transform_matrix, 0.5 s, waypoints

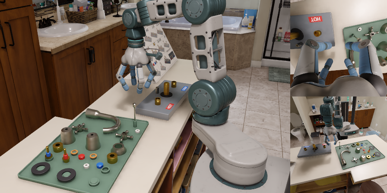R 472 -267 145, 0 0 -100, 81 59 0, 62, tips 0 -41 157, 41 0 157, 0 41 157, -41 0 157. Base. Camera 83 696 589, 31 -85 -43, -94 -34 -1
matrix: -0.591 0.807 -0.003 0.472 0.807 0.591 -0.001 -0.267 0.000 -0.003 -1.000 0.145; gripper: 0.062; thumb: 0.000 -0.041 0.157; index: 0.041 0.000 0.157; middle: 0.000 0.041 0.157; ring: -0.041 0.000 0.157
base: 0.000 0.000 0.000

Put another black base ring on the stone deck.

matrix: -0.650 0.760 0.001 0.544 0.760 0.650 -0.003 -0.078 -0.003 -0.002 -1.000 0.120
